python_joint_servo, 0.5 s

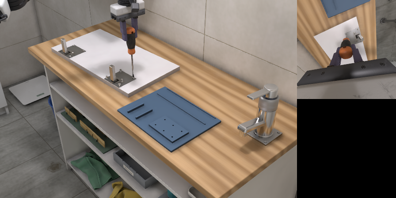R joints -54 110 101 63 67 90 -110, 829 244 198, 0 0 -100, -97 -23 0, 31. Torso joints 610. Camera 481 -944 778, 27 78 -57, 94 -35 -4
arm.servo_j([-0.944, 1.926, 1.766, 1.099, 1.166, 1.564, -1.927])
arm.gripper.move(0.031)
torso.move(0.610)

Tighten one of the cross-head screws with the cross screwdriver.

arm.servo_j([-0.934, 1.868, 1.678, 1.078, 1.259, 1.620, -0.798])
arm.gripper.move(0.022)
